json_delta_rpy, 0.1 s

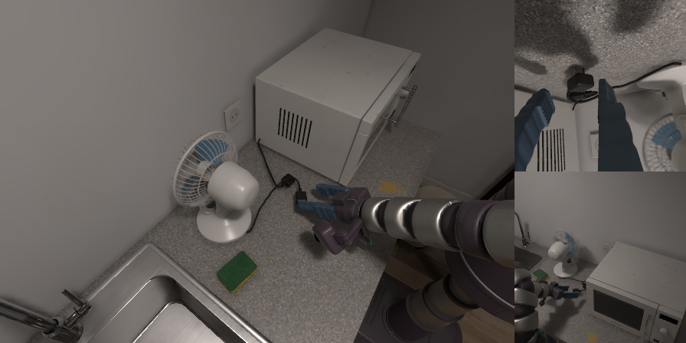R 549 206 64, 76 -10 -64, 13 99 0, 70. Camera 399 652 737, 39 -53 -76, -81 -59 0

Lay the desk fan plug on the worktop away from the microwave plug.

{"arm": {"position": {"x": 0.1, "y": -0.1, "z": 0.0}}}
